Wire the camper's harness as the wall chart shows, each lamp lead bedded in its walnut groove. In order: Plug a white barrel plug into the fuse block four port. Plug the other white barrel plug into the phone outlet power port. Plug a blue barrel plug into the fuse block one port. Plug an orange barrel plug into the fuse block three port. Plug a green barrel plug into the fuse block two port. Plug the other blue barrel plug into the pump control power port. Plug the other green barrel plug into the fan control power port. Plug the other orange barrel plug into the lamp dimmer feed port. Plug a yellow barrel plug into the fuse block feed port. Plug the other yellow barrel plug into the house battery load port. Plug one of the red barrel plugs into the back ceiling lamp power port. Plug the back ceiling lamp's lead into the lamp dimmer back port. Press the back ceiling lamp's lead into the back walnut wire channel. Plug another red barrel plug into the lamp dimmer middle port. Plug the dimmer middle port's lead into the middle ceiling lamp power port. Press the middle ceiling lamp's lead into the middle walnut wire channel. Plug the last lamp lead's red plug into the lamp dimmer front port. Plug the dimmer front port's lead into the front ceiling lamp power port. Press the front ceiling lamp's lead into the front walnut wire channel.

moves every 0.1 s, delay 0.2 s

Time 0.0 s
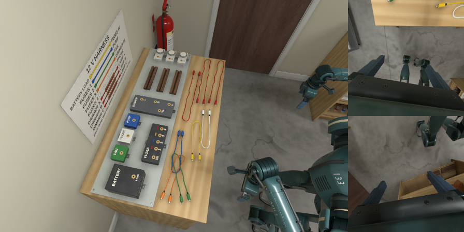C558 R682729420500600501459501409110e757681414 L575709297500600499542501591110e598665226

hold
R500498500 L500498500
R500494500e500494500 L500494500e500494500
R500488500e500486500 L500487500e500487500
R500482500e500481500 L500482500e500481500
R500477500e500480500 L500478500e500479500
R500474500e500480501 L500475500e501478501
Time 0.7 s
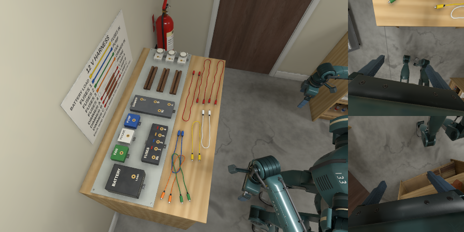C558 R682725420500600501459501409110e757678414 L575705297500600499542501591110e598662226

R500477500e500480500 L500476500e500479501
R500479500e500480500 L500479500e500480500
R500481500e500480500 L500481500e500480500
R500480500e500480500 L500480500e500480500
R500481500e500480500 L500481500e500480500
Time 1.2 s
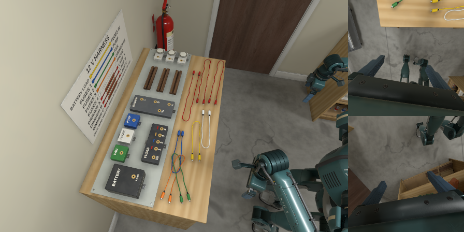C558 R682712420500600501459501409110e757667414 L575692297500600499541501591110e598651227

R500481500e500480500 L500481500e500480500
R500481500e500480500 L500480500e500480500
R500480500e500480500 L500480500e500480500
R500479500e500480500 L500480500e500480500
R500480500e500480500 L500480500e500480500
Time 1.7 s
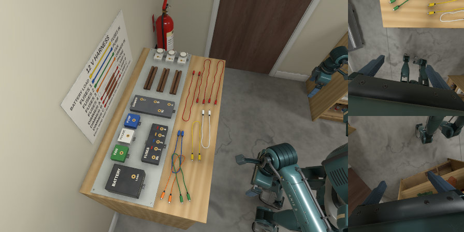C558 R682701420500600501459501409110e757656414 L575681297500600499541501591110e598640227

R500480500e500480500 L500480500e500480500
R500481500e500480500 L500481500e500481500
R500483500e500480500 L500483500e499481499
R500488500e501480499 L500488500e499483499
R500493500e501488499 L500494500e500490499
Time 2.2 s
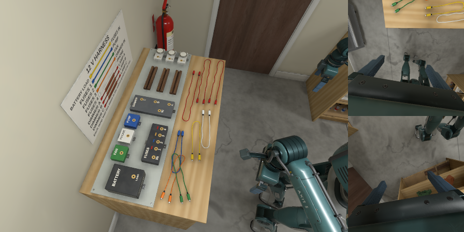C558 R682690420500600501459501409110e757645414 L575670297500600499542501591110e598629227

R500498500
L500499500
hold
hold
hold
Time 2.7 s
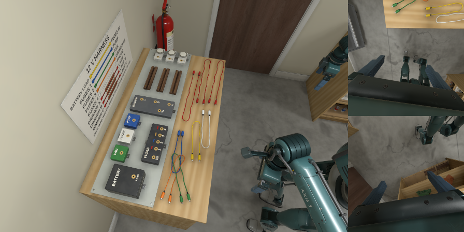C558 R682688420500600501459501409110e757640414 L575668297500600499541501591110e598624226

B503499501
B509496504
B519492507
B528487510
B537483513
B545481517
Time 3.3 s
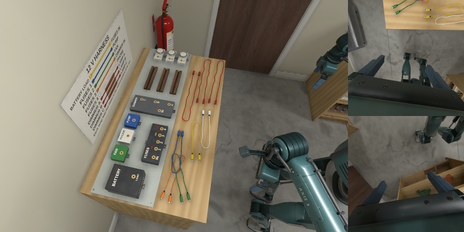C558 R678687423499600501460501409110e753640417 L572668298499600500541501591110e596624228

B551479519
B555476521
B559474522
B561474522
B562474523
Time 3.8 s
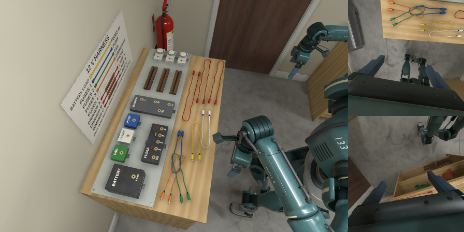C558 R651688442499600501466501406110e726640441 L554668310500600500534501594110e583624242

B561475523
B557476522
B554477520
B549478518
B543481516
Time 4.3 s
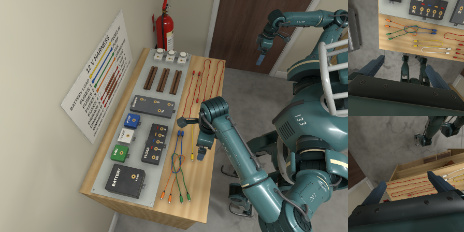C558 R614688464500600501474501404110e689640469 L528668325500600499526501596110e563624259

B535485513
B526489510
B517493506
B507497503
hold
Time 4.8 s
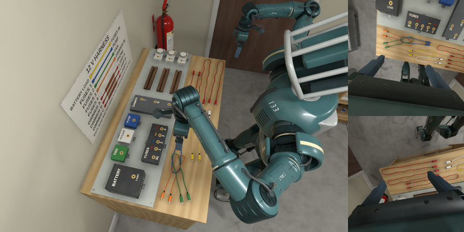C558 R589688477500600501479501402110e664640486 L511668333500600499521501598110e549624269

hold
hold
hold
hold
R500500499
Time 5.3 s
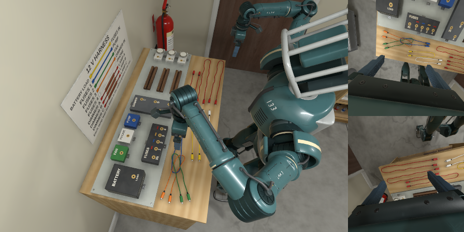C558 R587688477499600501480501402110e662640487 L510668333500600499520501598110e549624270

R499500497498501500500
R498501494496503501500
R496502490495504502500
R495502486493506502500e500497499
R493501482490507502500e499498500
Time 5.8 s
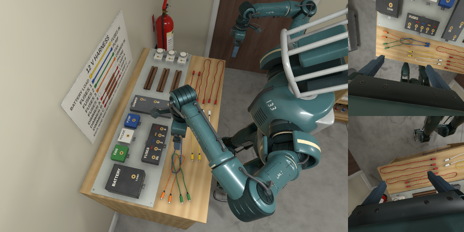C558 R587688476499600498478498403110e661640488 L510668333500600499520501598110e548624270

R492501479488509502500e499498500
R491500476486512502500e499499500
R490498473483514502500e500498499
R487495470481516501500e499498500
R485492469479518500500e498497500
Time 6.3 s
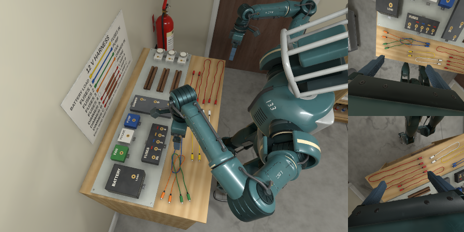C558 R583689466493598479464478409110e661639488 L510668333500600499520501598110e548624270

R484489468477520499500e499499500
R482486469475522497500e499499501
R480482470472525495500e498498500
R477478472470527493500e499498500
R474475477469528491500e499498500
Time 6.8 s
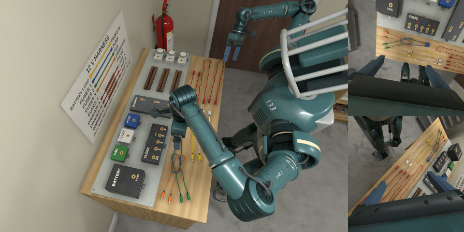C558 R575684449481582447436448443110e660638488 L510668333500600499520501598110e548624270

R471473483467530488500e498497500
R468472490464532485500e498497500
R466472498462533482500e498499501
R465475507460534479500e498498500
R464479516458535477500e498497500
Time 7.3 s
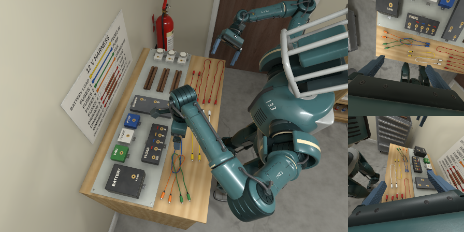C558 R560670438457548423414452519110e658637488 L510668333500600499520501598110e548624270

R464485525456535475500e498498501
R465493533453536472500
R468502538449536469500
R474509538448533469500
R480515535448530471500
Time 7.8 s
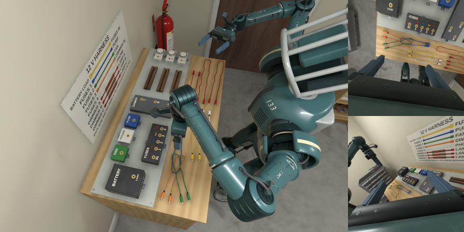C558 R539661450420516442453543577110e656635489 L510668333500600499520501598110e548624270

R484518530449527473500
R488521525450525475500
R492524522449525476500
R495526519450525477500
R498529517450525477500e495509505
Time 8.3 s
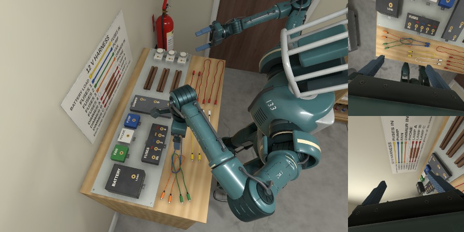C558 R530668465407520470516597516110e653636490 L510668333500600499520501598110e548624270

R501531513451525478500e494507504
R504533510452526478500e494506504
R507534506453527478500e494507504
R510534502455527478500e494506504
R512533498457527478500e495507504
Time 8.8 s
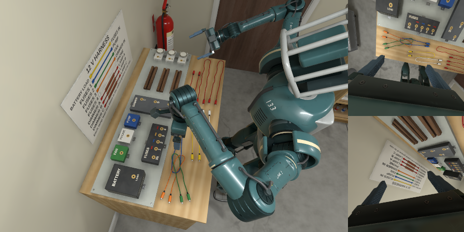C558 R529685473410541486536552422110e650641493 L510668333500600499520501598110e548624270

R514532495459527478500e494506503
R516531492461527477500
R517528489463527477500
R519526487465526477500
R520523485468525477500
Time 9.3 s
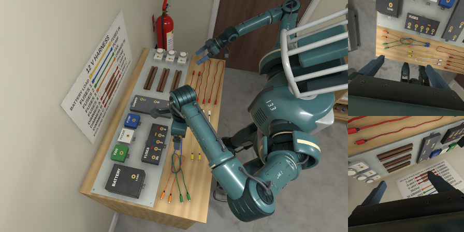C558 R536703472426565485491468406110e647644495 L510668333500600499520501598110e548624270

R520520483471524477500
R519517482473523477500
R519514481475522478500
R519511481478520478500
R518508482480518479500
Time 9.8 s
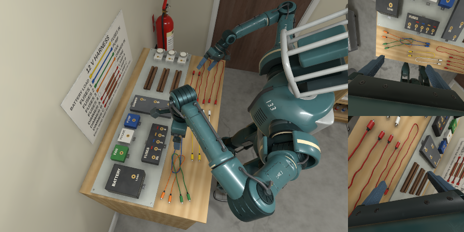C558 R547715464448580471434441454110e645647496 L510668333500600499520501598110e548624270

R516506483482517480500
R516504484484515481500
R515503485486513482500e499507502
R513501486488512484500e498507501
R511500488489510486500e499505501
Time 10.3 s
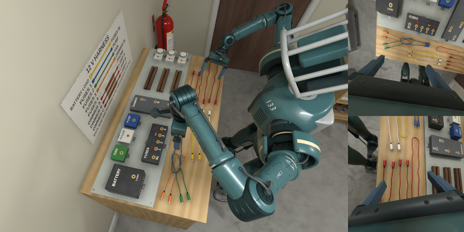C558 R556720454467583455407464502110e643649497 L510668333500600499520501598110e548624270

R509500490491509488500
R508500492493507490500
R507500493494505491500
R505499495496504493500
R503499497497503496500
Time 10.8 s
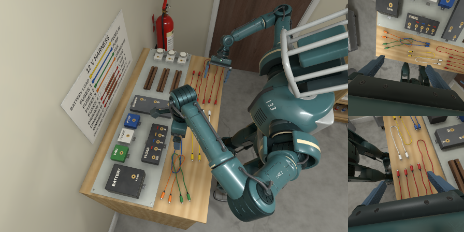C558 R562720448479580444403492525110e642651497 L510668333500600499520501598110e548624270

R501500498499501498500
hold
R500500500
hold
hold
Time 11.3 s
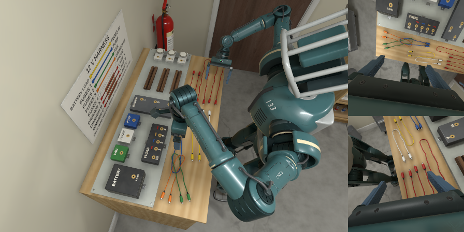C558 R564720446482579441404500529110e642652498 L510668333500600499520501598110e548624270

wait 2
L500501500
L500503501501499499500
L501506503502499499500
L502509504503498498500e496509497
L502512505504497497500e493514496
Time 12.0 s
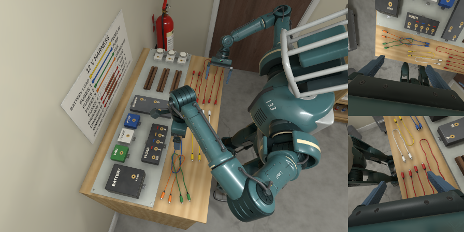C558 R564720446482579441404500529110e642652498 L510669333501600500519500598110e548625270

L503516506505496497500e493517495
L504519508505495496500e494519493
L505520508506493495500e493521494
L506522509507492494500e494524492
L507524509508491494500e496528490
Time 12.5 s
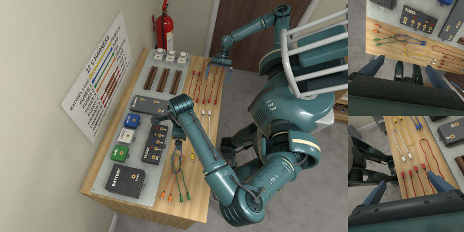C558 R564720446482579441404500529110e642652498 L512677337506599509512490599110e545632267

L508524508509489493500e498529489
L509524507509487492500e500530488
L510523506509486492500e502533487
L510524505508485491500e505532486
L510523504508484490500e507531487
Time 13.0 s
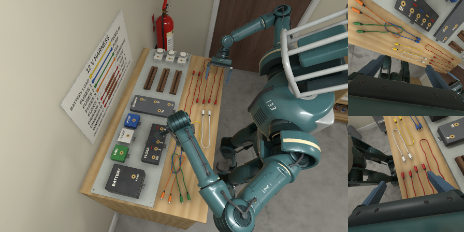C558 R564720446482579441404500529110e642652498 L516690341515595527489475596110e543647262

L511521502508483490500e510531486
Re500499500 L511521500507482490500e514530484
L511520498506481490500e518526483
L511519496505480489500e519524485
L510516494504481489500e521519484
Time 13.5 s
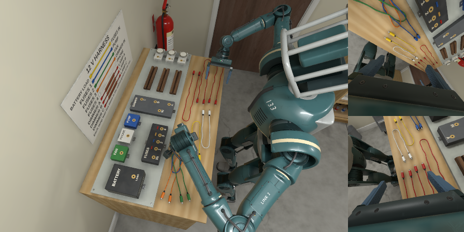C558 R564720446482579441404500529110e642652498 L522702343520587546454467582110e548664254

L510516493503481490500e521515486
L509515493502481490500e522511485
L510514492502482490500e522509487
L510512491501483491500e522508488
L510511491500483491500e521504489
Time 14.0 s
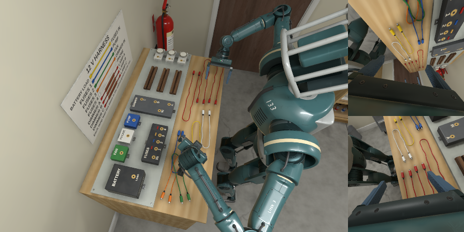C558 R564720446482579441404500529110e642652498 L528711339516580558422474557110e560674246

L509511491499484492500e519499490
L509509492499486493500e517496491
L508508492499488493500e515495492
L508507493499489494500e513495494
L507506494499490495500e511496496
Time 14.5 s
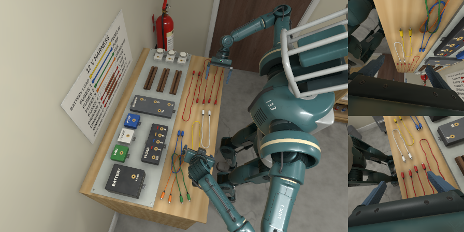C558 R564720446482579441404500529110e642652498 L533716335510578562406488531110e571675240

L507505495498492495500
L507504496498493496500
L506504496499494497500
L504503497499496497500
L503502498499497498500
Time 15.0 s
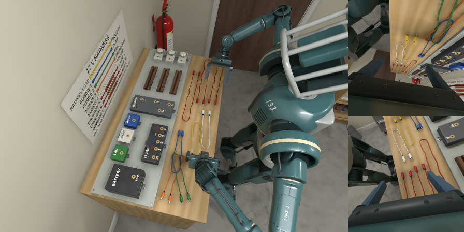C558 R564720446482579441404500529110e642652498 L537719332507579561401497515110e577672238

L502501500500498499500
hold
hold
L501502512500500500460e493520505
L503503526500500500460e483535512
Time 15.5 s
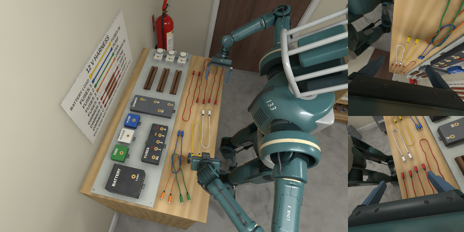C558 R564720446482579441404500529110e642652498 L538720331507579561401500511110e578669237

L506505540500499500460
L507506552499499500460
L508507557499500500460
L507507557500500500460
L507510556500499500460
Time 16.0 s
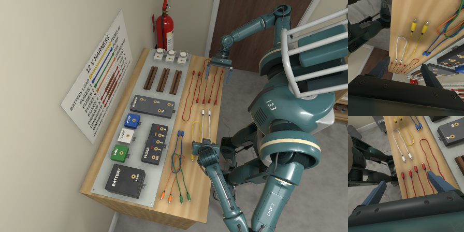C558 R564720446482579441404500529110e642652498 L540722351506579561401500510078e567689246

L508512555500499500460
L508517555
L507522552500499500500
L507529550
L507532544e515534545
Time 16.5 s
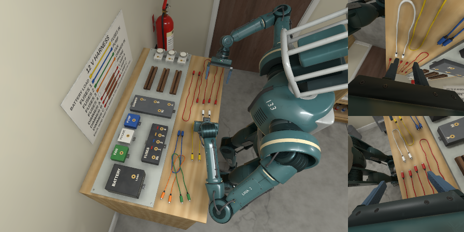C558 R564720446482579441404500529110e642652498 L544730382506579561400500509033e551709275

L506529535e526537540
L504521524e526529529
L502512513e516516516
hold
hold
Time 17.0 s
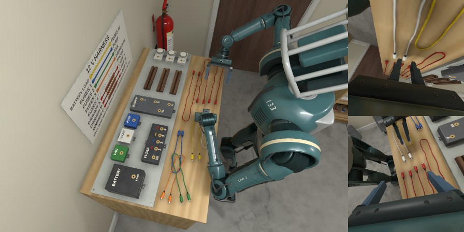C558 R564720446482579441404500529110e642652498 L547743401506579561400501509024e557725298

hold
hold
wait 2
L501500501501506500500
L502500503501513499500
L503501505501521499500
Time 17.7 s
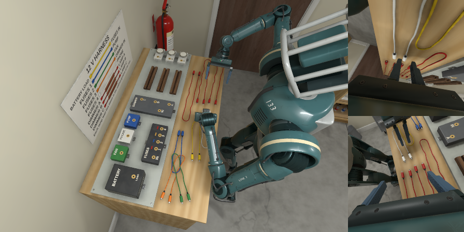C558 R564720446482579441404500529110e642652498 L547743402506579561400500510024e559727299

L505500506501527498500
L506500505502528498500
L505500505502529498500
L505500504502529498500
L505500504502529498500
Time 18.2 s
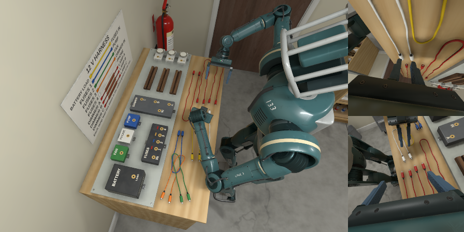C558 R564720446482579441404500529110e642652498 L549744404534577554414502552024e552722304

L505500504502529499500
L504500503501529499500
L503500503501530498500
L502500502502529498500
L503501502502529499500
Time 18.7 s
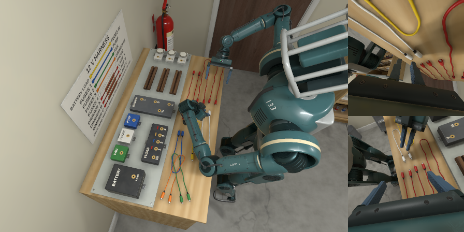C558 R564720446482579441404500529110e642652498 L552744406563574525460502592024e544713323

L503501502501529499500e494475536
L502500503501529499500e493467538
L500500502500529499500e497464540
L500501502500529499500e504464544
L499501502499528499500e515468547
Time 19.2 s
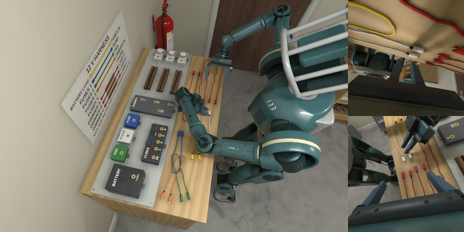C558 R564720446482579441404500529110e642652498 L553744407569572493509501600024e541702339

L498500501499522499500
hold
hold
hold
hold
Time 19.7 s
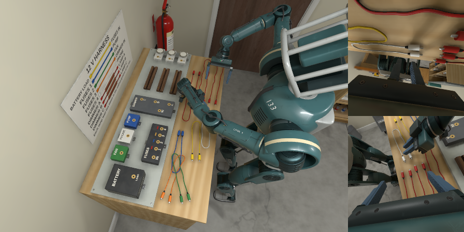C558 R564720446482579441404500529110e642652498 L553744408564570467544502590024e547689359

hold
hold
L500500499500495501500
L501499499500488501500e484504478
L500499499500480501500
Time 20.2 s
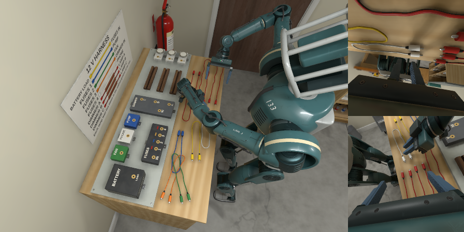C558 R564720446482579441404500529110e642652498 L553745408564570468543502590024e547689358

L499499498499474501500
L500499498499471501500
L499499498499471502500
L498500498499472502500e488508456
L498500498499472502500
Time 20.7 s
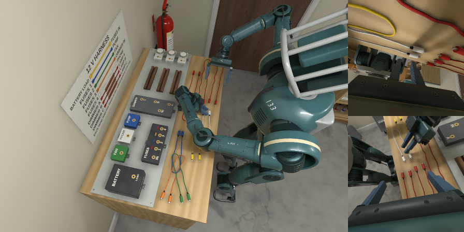C558 R564720446482579441404500529110e642652498 L553744407569572497501503600024e537694340

L498500498499471502500
L497500498499471501500
L496499498499472501500
L496499497499472502500
L496500497499472502500
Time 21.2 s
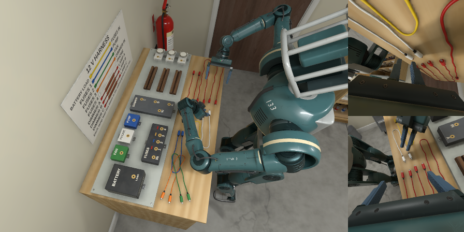C558 R564720446482579441404500529110e642652498 L551744406559575531449504586024e534699317

L496500496499472502500
L495500496499472502500
L495500496499472502500
L495500495499471502500
L496500495499473501500e513517486
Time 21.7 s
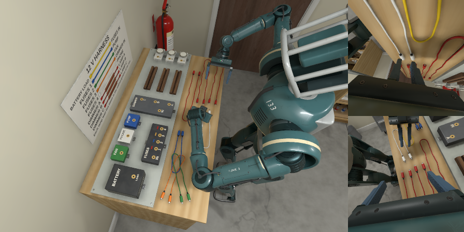C558 R564720446482579441404500529110e642652498 L549744404532578555412502548024e535700300

L497500497500479501500e532544495
L497500497500484501500e545557503
L497501497499490501500e533537505
hold
hold
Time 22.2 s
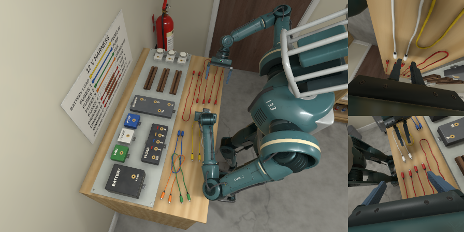C558 R564720446482579441404500529110e642652498 L547743402506578562400500510024e548716295

hold
hold
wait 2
L501501506505500499500e511510501
L502502514511501499500e523520502
L504504522516501498500e532525504
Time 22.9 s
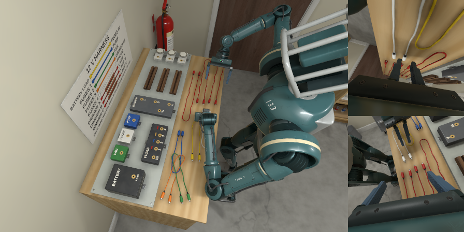C558 R564720446482579441404500529110e642652498 L547743402505579562400500508024e550719295

L504506525519501498500e532523504
L503510519515500499500
L501513512508500499500
L501511506503500500500
L500507502
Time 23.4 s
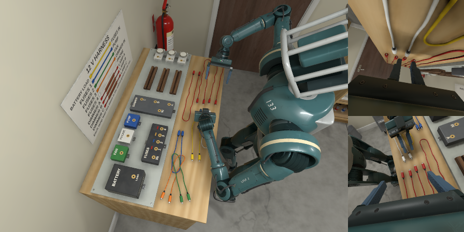C558 R564720446482579441404500529110e642652498 L548746412508560580400500510024e564730297

L500503500
L500501500
hold
hold
hold
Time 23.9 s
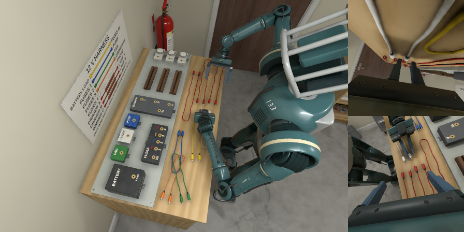C558 R564720446482579441404500529110e642652498 L548750413508557581400500510024e566731298

hold
L500501500
L500502500
L500503500
L500504500
L500504500
L500503500
L500503500
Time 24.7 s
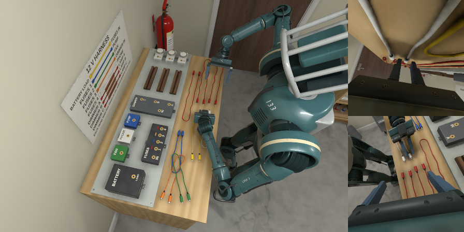C558 R564720446482579441404500529110e642652498 L548751414508557582400500510024e566731298

L500503500
L500503500
L500503500
L500503500
L500504500
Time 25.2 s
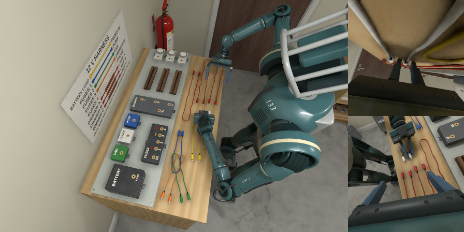C558 R564720446482579441404500529110e642652498 L548753413508557581400500510024e567731298

L500500500
hold
L500500500500500500500
hold
hold
hold
